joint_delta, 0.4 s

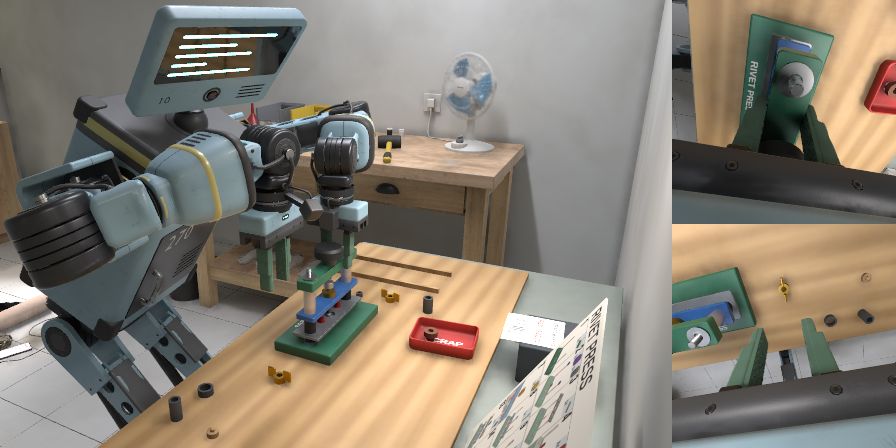R joints 139 57 -88 120 108 -100 74, 424 -254 1008, 0 0 -100, -15 -99 0, 36. L joints 136 8 -94 94 -76 87 -15, 458 -32 953, 1 0 -100, 99 -16 1, 34. Torso joints 354. Base. Camera 773 -1002 1390, -29 90 -33, 95 31 -1

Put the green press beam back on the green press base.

L500500500500500500500516
